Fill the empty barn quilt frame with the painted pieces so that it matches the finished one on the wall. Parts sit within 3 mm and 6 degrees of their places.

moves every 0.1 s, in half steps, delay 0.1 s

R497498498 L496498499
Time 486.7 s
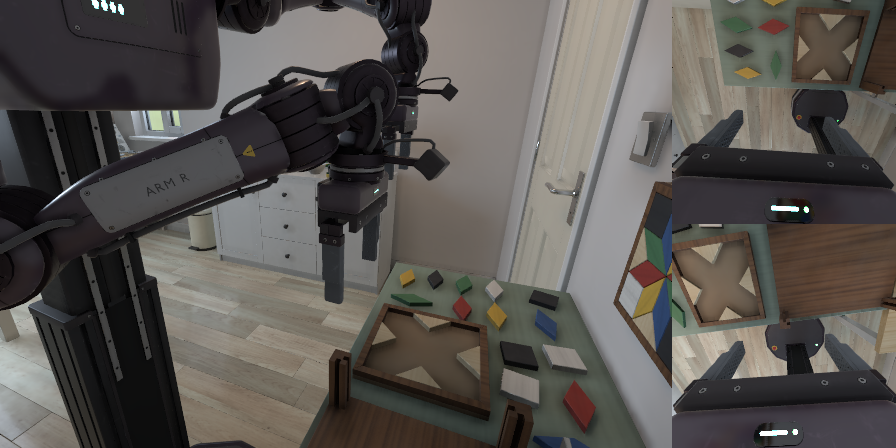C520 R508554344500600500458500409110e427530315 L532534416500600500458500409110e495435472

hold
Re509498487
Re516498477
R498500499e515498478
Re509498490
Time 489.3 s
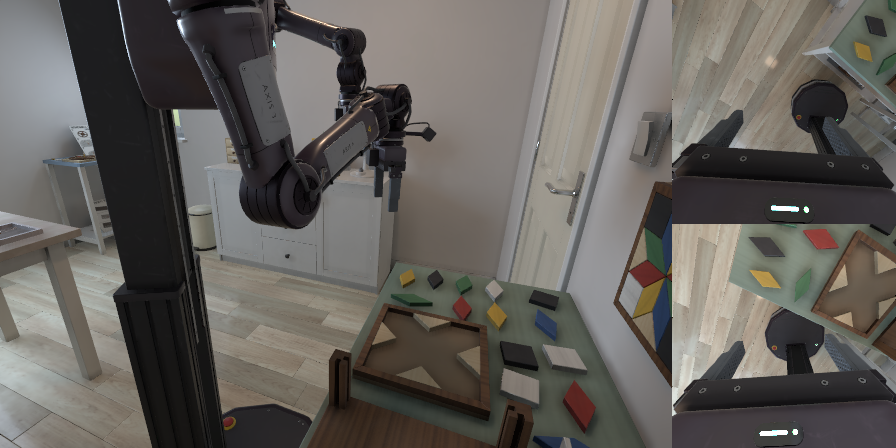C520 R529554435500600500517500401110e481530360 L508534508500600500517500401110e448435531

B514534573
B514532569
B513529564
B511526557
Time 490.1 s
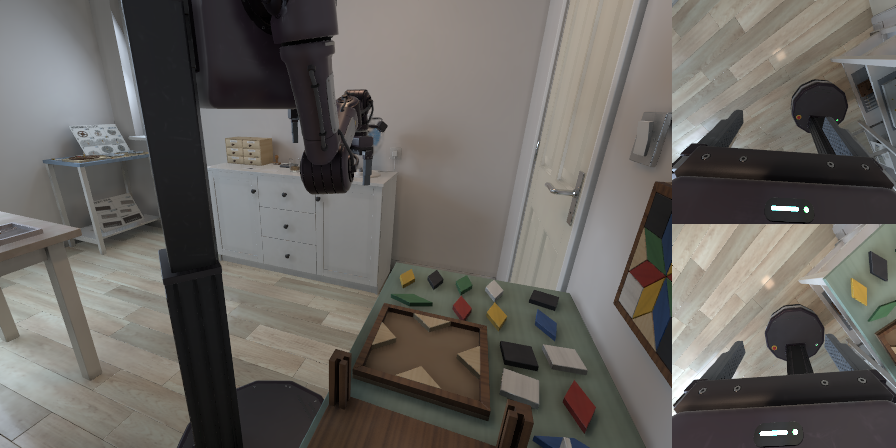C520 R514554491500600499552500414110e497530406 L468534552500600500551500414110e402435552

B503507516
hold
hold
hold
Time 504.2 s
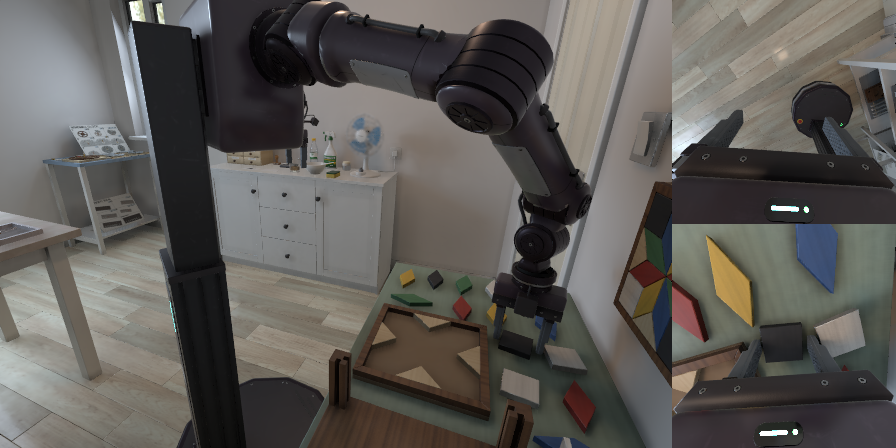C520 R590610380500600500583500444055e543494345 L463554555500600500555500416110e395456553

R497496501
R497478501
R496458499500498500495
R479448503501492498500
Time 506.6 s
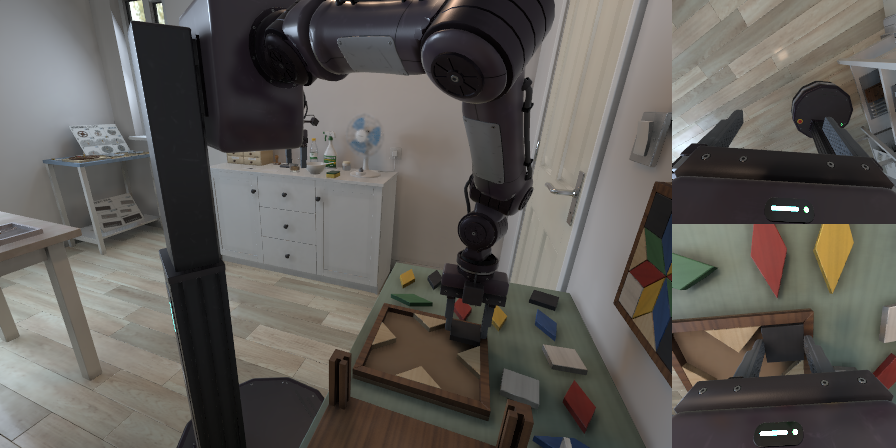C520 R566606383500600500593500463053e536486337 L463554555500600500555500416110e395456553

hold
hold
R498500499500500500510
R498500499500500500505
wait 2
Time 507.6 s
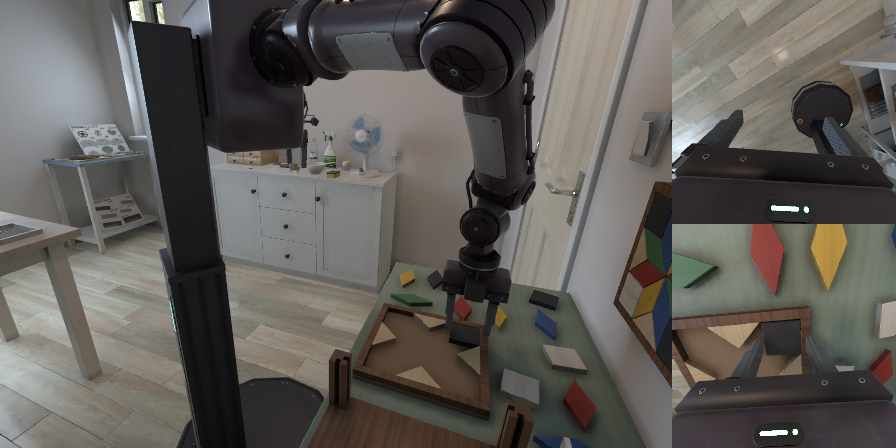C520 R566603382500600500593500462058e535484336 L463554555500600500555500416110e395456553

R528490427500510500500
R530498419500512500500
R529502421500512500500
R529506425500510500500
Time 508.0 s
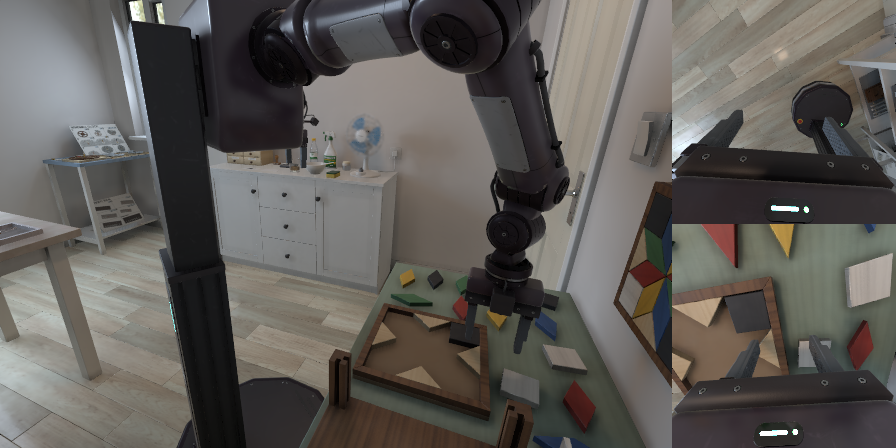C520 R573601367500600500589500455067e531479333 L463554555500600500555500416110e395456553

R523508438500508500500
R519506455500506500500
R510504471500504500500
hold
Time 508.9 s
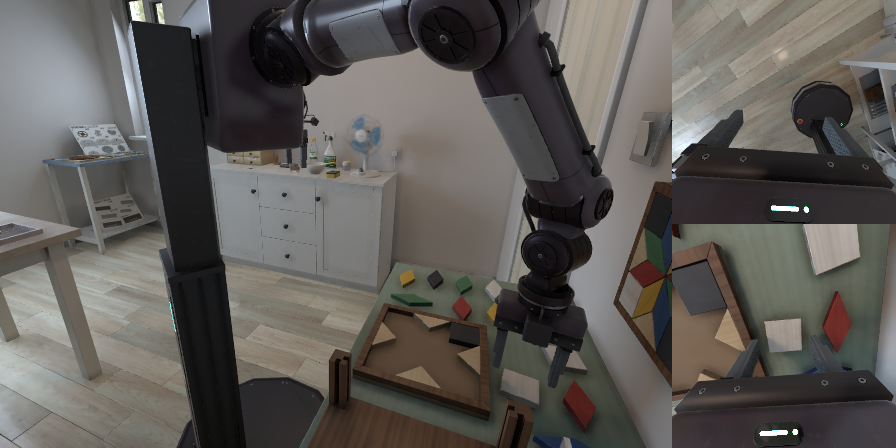C520 R578603354500600500586500450067e531479333 L463554555500600500555500416110e395456553

R497530501
R497524501
R497514501
hold
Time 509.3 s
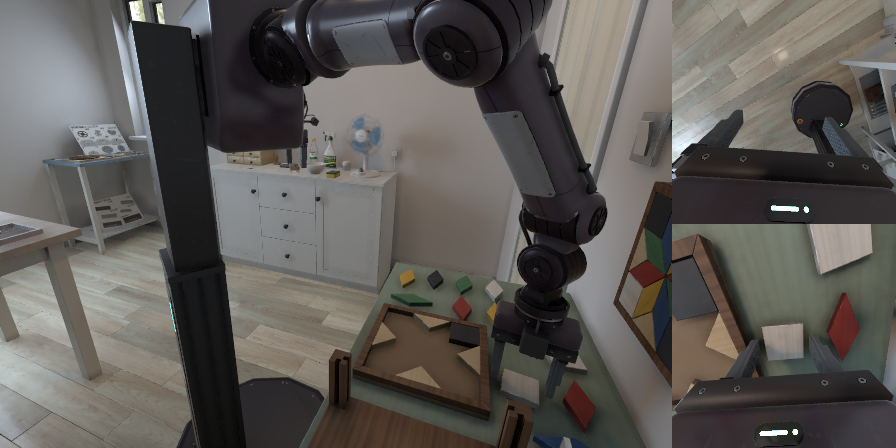C520 R578609354500600499586500450067e533483334 L463554555500600500555500416110e395456553

hold
R498498499500500500482
hold
hold
hold
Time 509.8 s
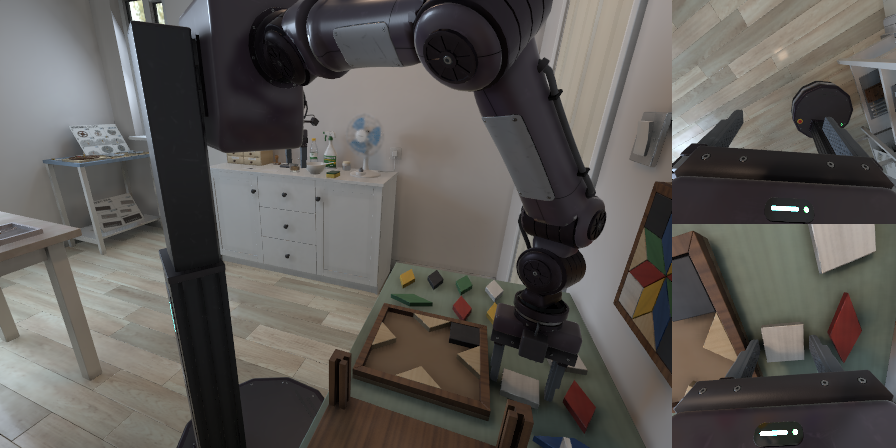C520 R578610354500600499586500450067e533483335 L463554555500600500555500416110e395456553

hold
hold
R497496501
R497478501
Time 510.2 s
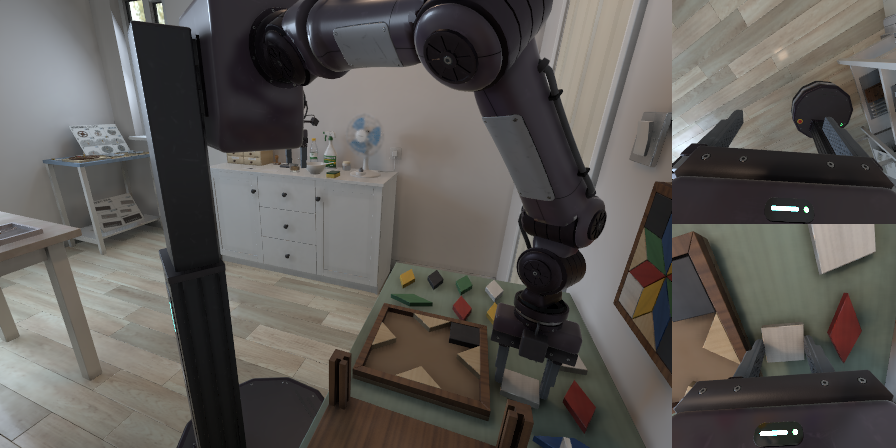C520 R578610354500600499586500450053e533483335 L463554555500600500555500416110e395456553

R496460499500498500494
R477450499500494500500
R453452497500490500500e465458476 Le500498500
R433470496501488498500
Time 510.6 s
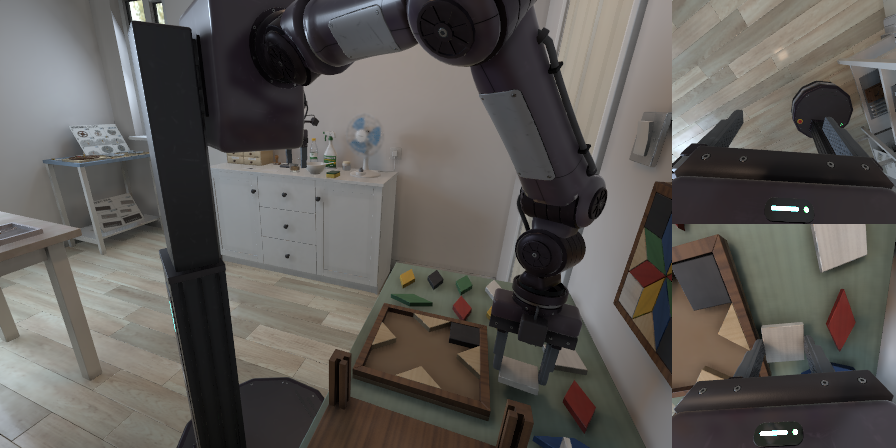C520 R575601354500600499588500452053e530478332 L464554555500600500555500416110e395456553

R417492497501486498500
R414506495500488500500
R426510496501490503500
R453516497
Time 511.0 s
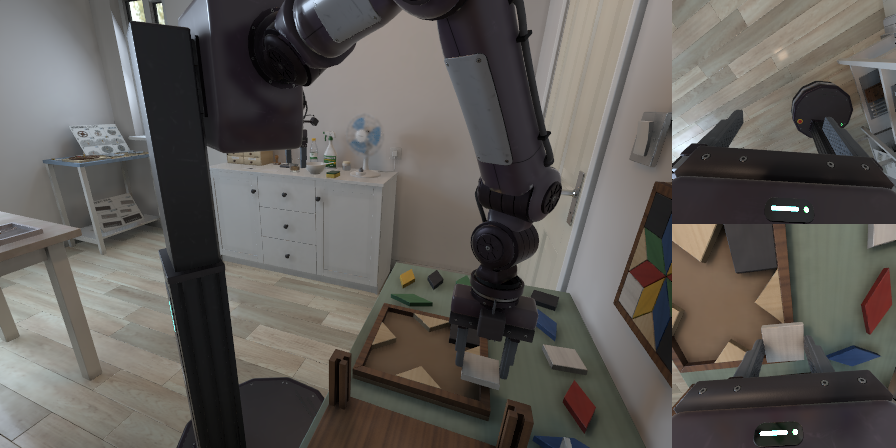C520 R558600353500600499592499461053e523469328 L463554555500600500555500416110e395455553

R479522498500498500500
R493516500
R497504501
hold
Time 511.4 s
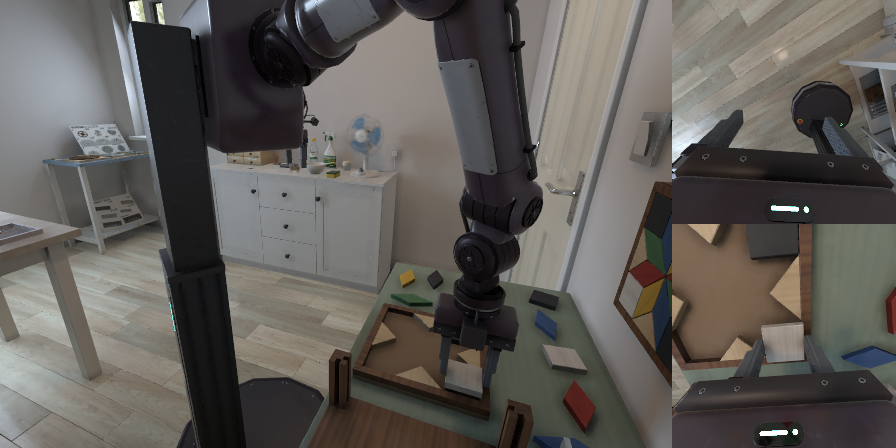C520 R554604353500600499593500462053e523470329 L463554555500600500555500416110e395455553

hold
R496500499
R494502501
R496504499501500498500
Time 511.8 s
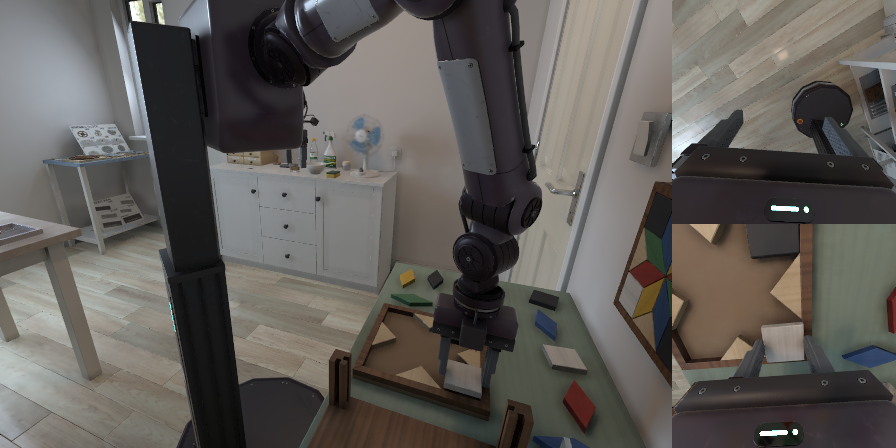C520 R553604353500600499593500462053e523469329 L463554555500600500555500416110e395455553

R498506499
R498506499
R498506499
R499504497
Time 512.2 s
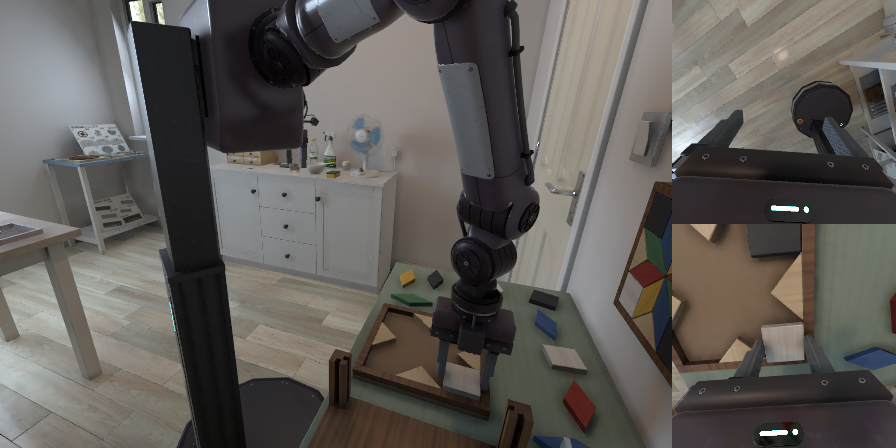C520 R553605353500600500593500462053e524470329 L463554555500600500555500416110e395455553

R498504499
hold
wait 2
R498500499500500500510
R498500499500500500505
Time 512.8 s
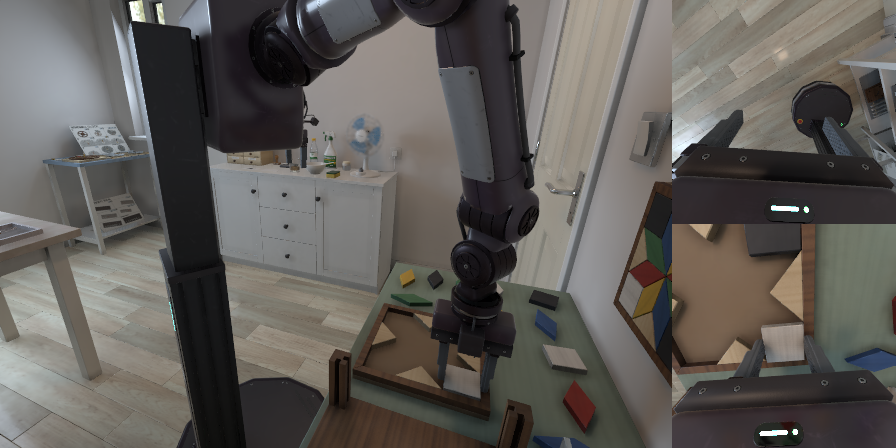C520 R553606353500600500593500462053e524471329 L463554555500600500555500416110e395455553

hold
hold
hold
hold
R502488504
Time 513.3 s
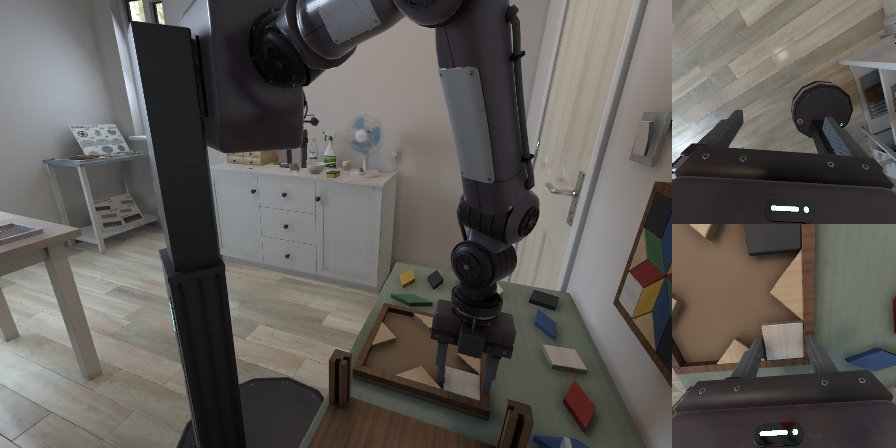C520 R553606352500600500593500462058e524471329 L463554555500600500555500416110e395455553

R508470510503502499500
R525466524506504499509
R549478545507506497500
R567492562507508497500
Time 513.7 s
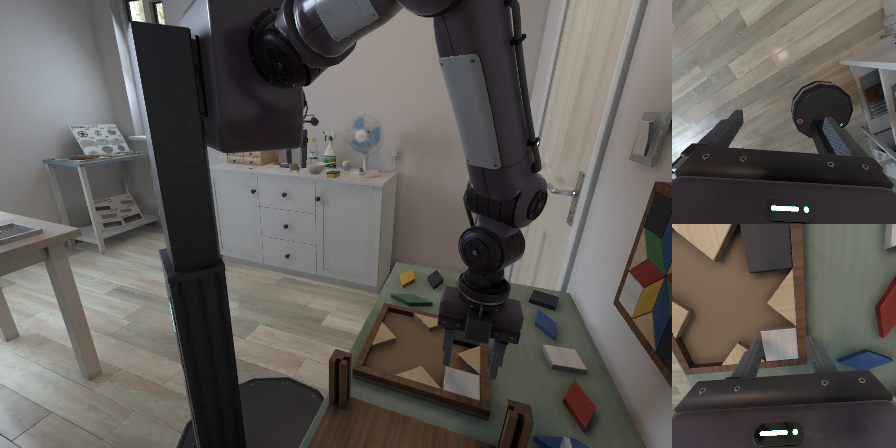C520 R557601356501600503592500460058e523469328 L463554555500600500555500416110e395455553

R573498566507510497500
R575498568508510496500
R575498568509508494500
R573498566508508496500
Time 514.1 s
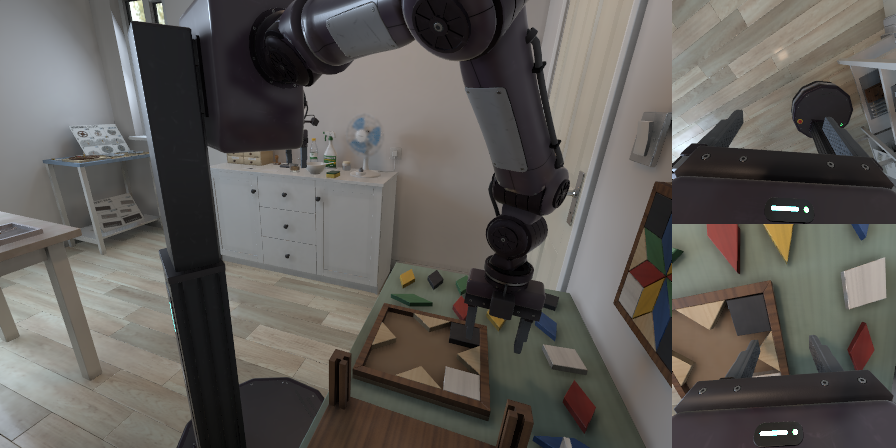C520 R574601371504600508589500454067e529477331 L464554555500600500555500416110e395455553

R572498568508508496500
R574498569509508494500
R575500568509510494500
R573500566508510496500e542536548
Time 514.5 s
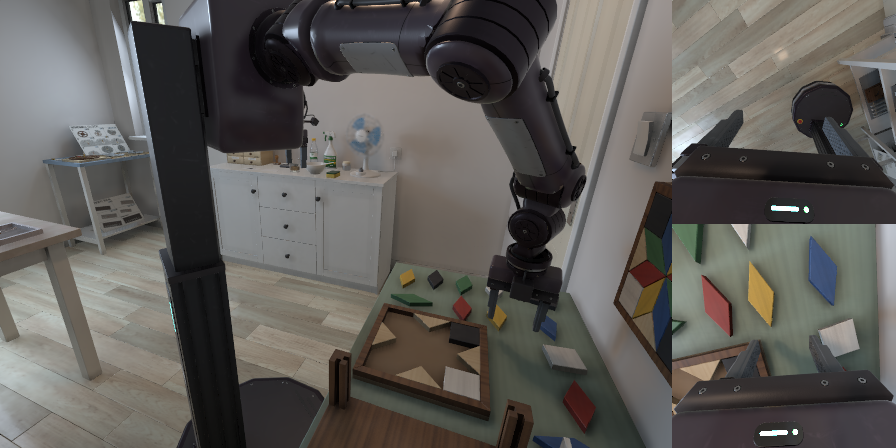C520 R591601386508599514586500448067e537486338 L463554555500600500555500416110e395455553

R573498566508508496500e542532552
R575496568507508493500e539532553
R573498566507510493500e537532556
R572498565509510494500
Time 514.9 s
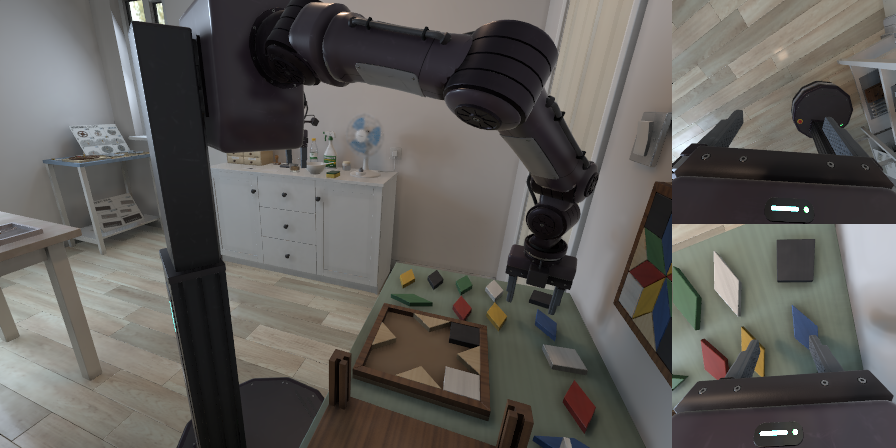C520 R608601401513597519582501443067e545494349 L463554555500600500555500416110e395455553

R568502563509508494500
R560506555506506494500
R547504541503506495500
R526502525502504497500
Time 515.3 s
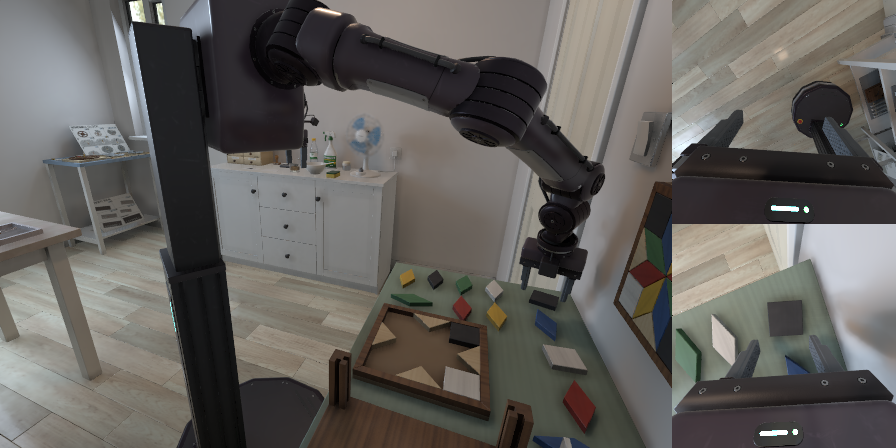C520 R622602414517596524578501438067e552500362 L464554555500600500555500416110e395456553

R509500508
hold
hold
hold
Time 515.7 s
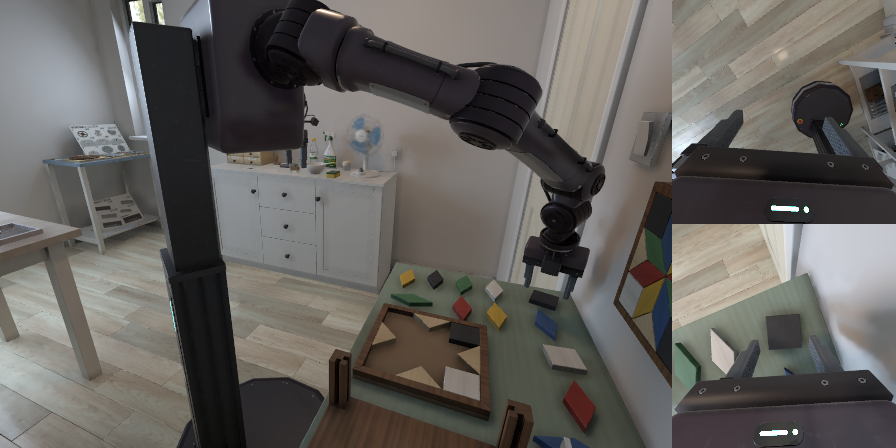C520 R625602417519595524578501437067e554502366 L463554555500600500555500416110e395456553

hold
R498514499
R498530499499502497500
R496532499
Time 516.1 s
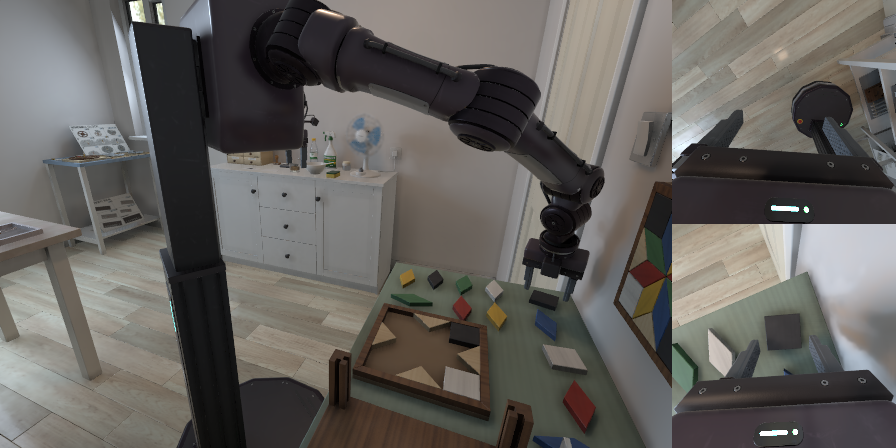C520 R625605416519595524578501437067e554502367 L463554555500600500555500416110e395456553

R497522501
R498512499
hold
R497500498
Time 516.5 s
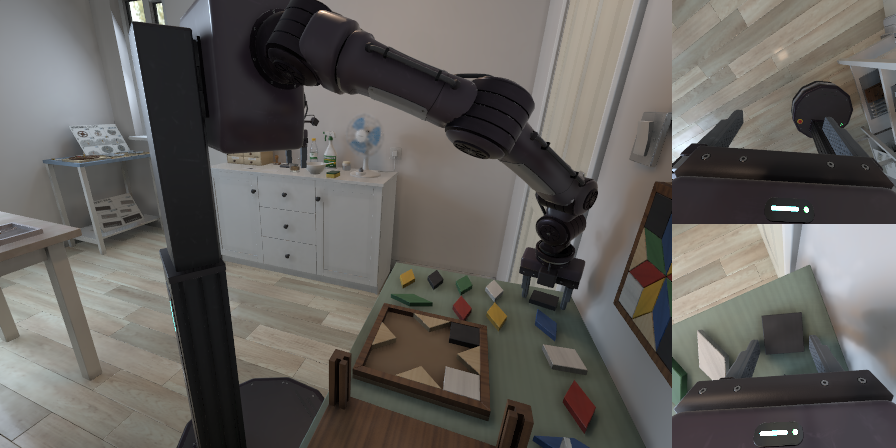C520 R625609417520595524577500436067e554505369 L463554555500600500555500416110e395456553

R497500498500500500482
R498498499
hold
hold
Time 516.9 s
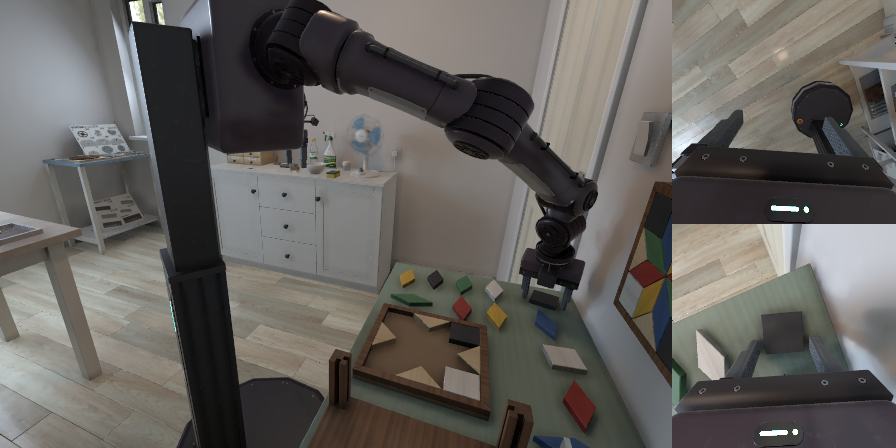C520 R625609416520595524577500436066e553505369 L463554555500600500555500416110e395456553

hold
hold
R498494499
R498472499500502500495
R493450496500506500500
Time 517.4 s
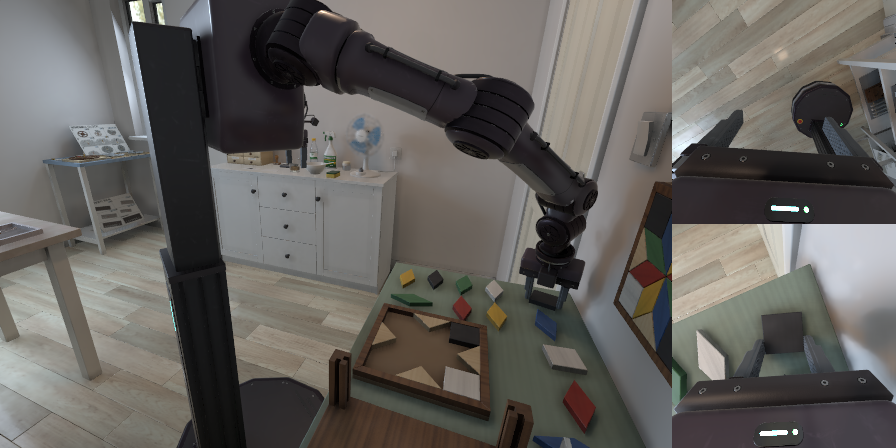C520 R625609417520595524577500437053e554505369 L463554555500600500555500416110e395456553

R465446484500516500500
R438456470500526500500
R416476460500530500500
R405492455502532501500e461464430
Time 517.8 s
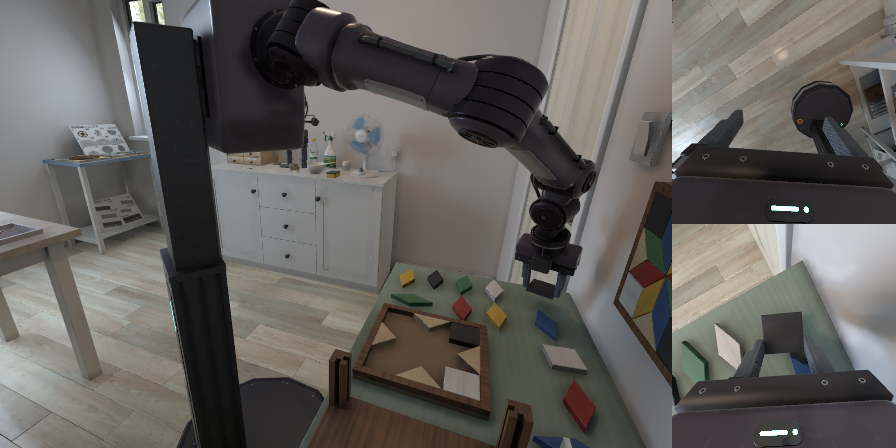C520 R618599413523595521569499428053e550499357 L464554555500600500555500416110e395456553

R402500456502532501500
R402502456502532501500
R402502456500532500500
R402500456500532500500
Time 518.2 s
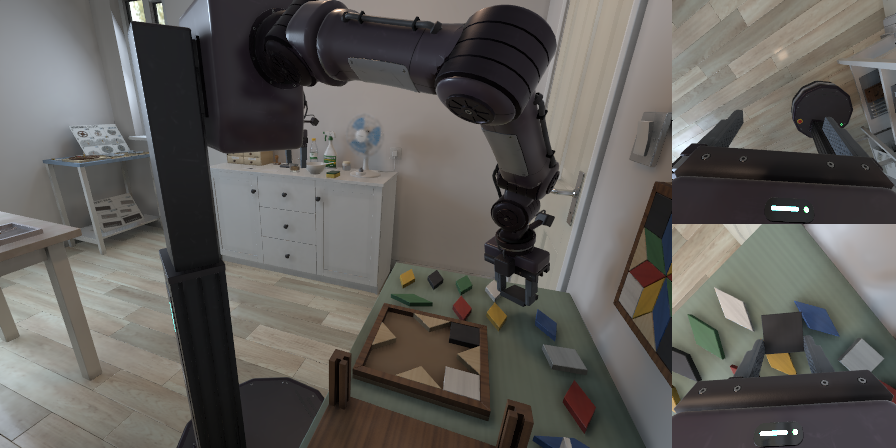C520 R597598403527595515549500413053e540491342 L463554555500600500555500416110e395456553

R400500454500532500500
R402502453500532500500
R402502453500532500500
R402502453500532500500
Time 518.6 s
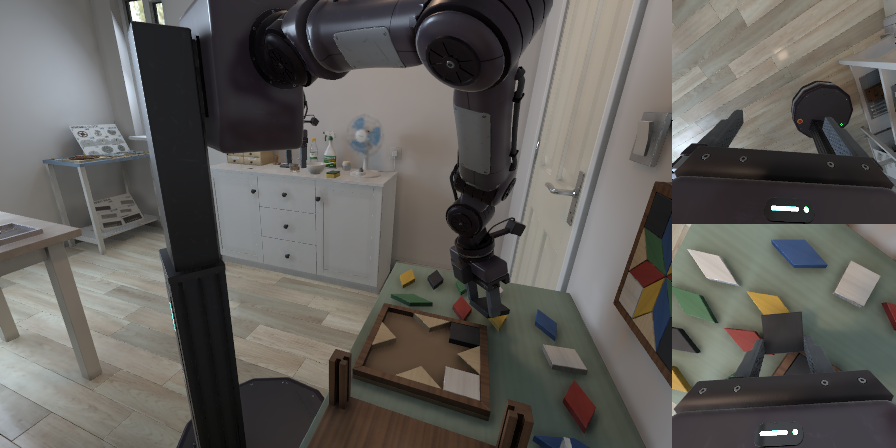C520 R576599393530595508526500403053e533482334 L463554555500600500555500416110e395456553

R402500453500532500500
R402500453500532500500
R402500453500532500500
R402502453500532500500
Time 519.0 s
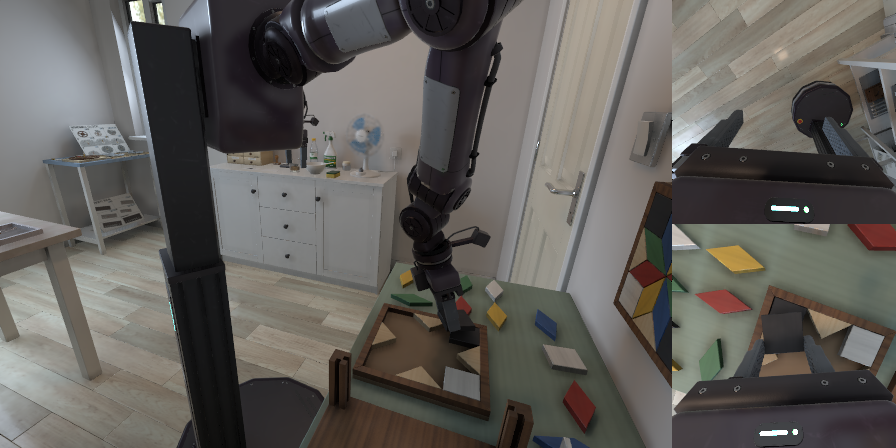C520 R554599383531595500501500400053e528474331 L463554555500600500555500416110e395455553

R402502453500532500500
R400502454500532500500
R405502455500532500500
R414504459501528498500
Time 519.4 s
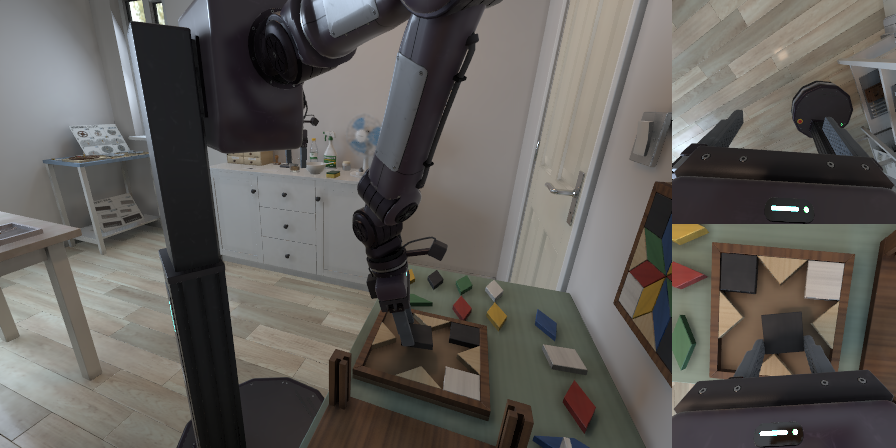C520 R533599373530595492476499403053e526470330 L463554555500600500555500416110e395455553

R441514472501518498500
R471522485500508500500
R489516495
hold
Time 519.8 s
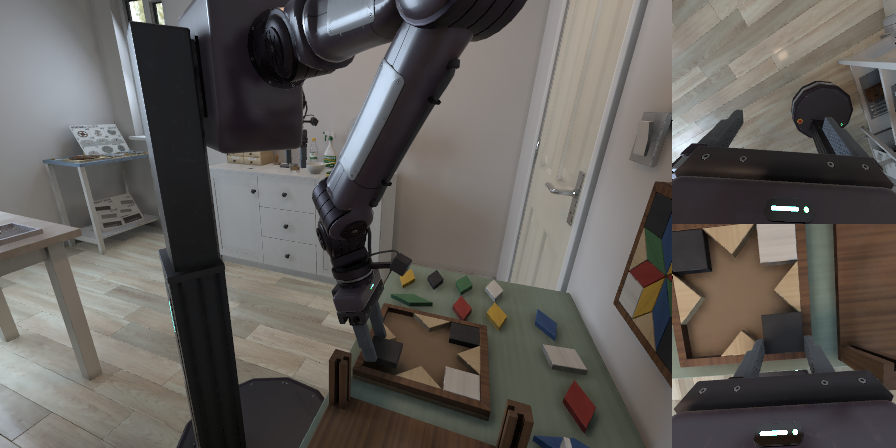C520 R519602366529595488462500407053e528475331 L463554555500600500555500416110e395455553

hold
hold
R496502502501500498500
R498506503
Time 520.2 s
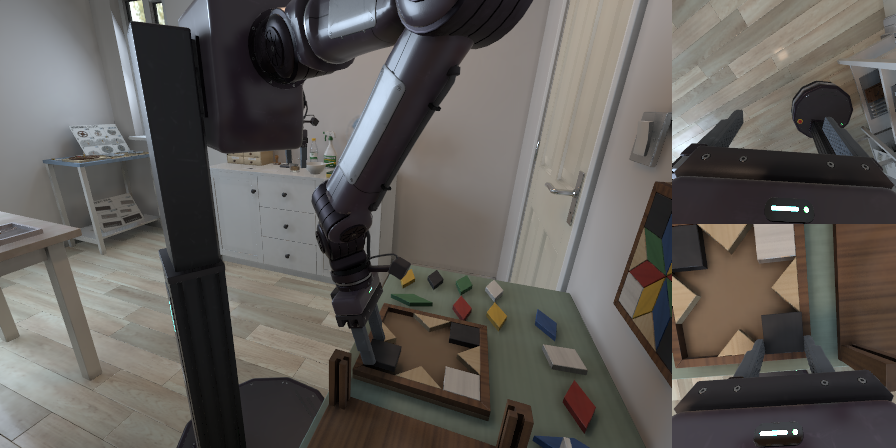C520 R519603366529595488462500407053e528476331 L463554555500600500555500416110e395455553

R499508502
R500508500
R498506499
R497504498
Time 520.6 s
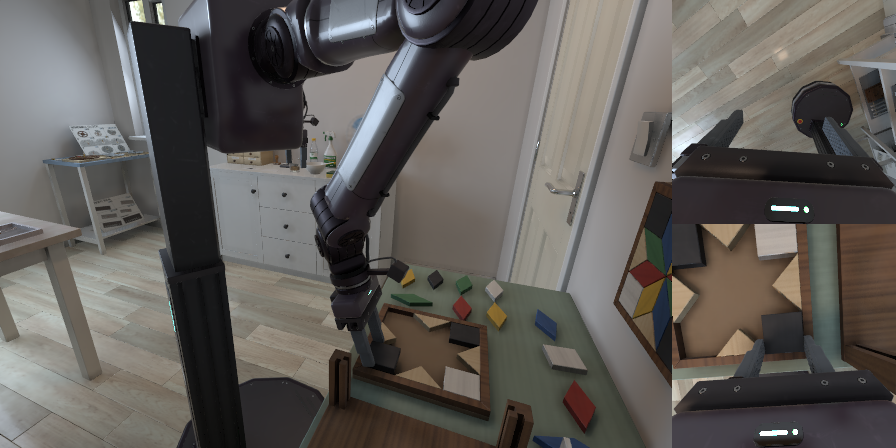C520 R519605367529595488462500407053e528478331 L463554555500600500555500416110e395455553

R496504499
R496504499
hold
hold
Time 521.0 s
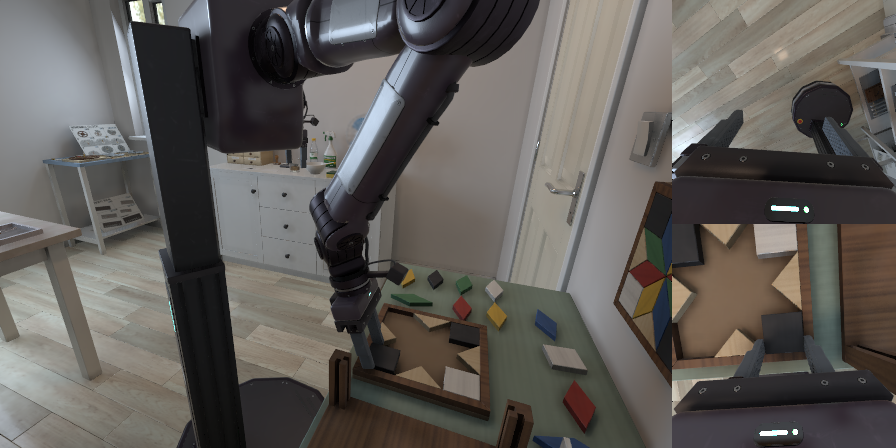C520 R519606367529595488462500407053e528480331 L463554555500600500555500416110e395455553

hold
R497500498500500500510
R497500498500500500505
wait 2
R506490499
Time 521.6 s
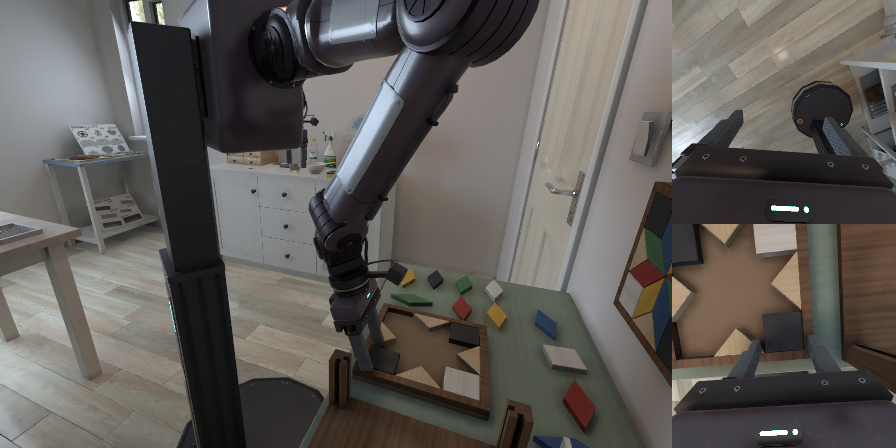C520 R519606367529595488462500407063e528480331 L463554555500600500555500416110e395455553

R514472500502498501500
R538468504503498502509
R569482505504496505500e478452493
R592494504503496507500
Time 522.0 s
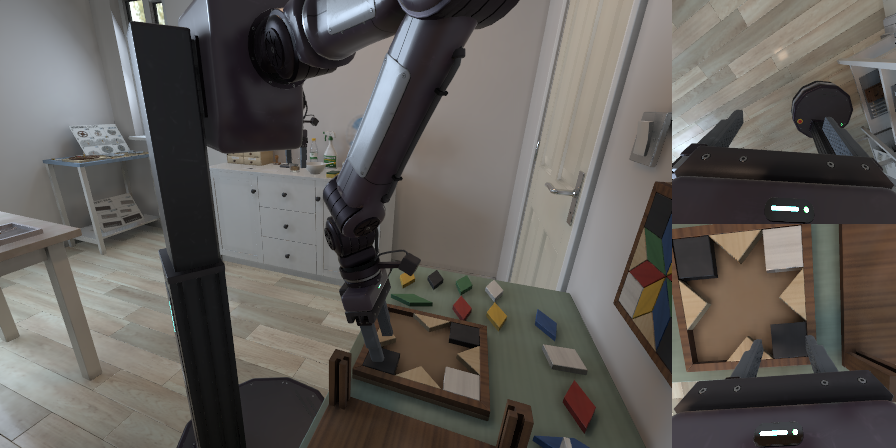C520 R525601367528595490464501407058e527472330 L463554555500600500555500416110e395455553

R600498502502496508500
R601498501502496508500
R601498501502496508500
R600500502502496508500
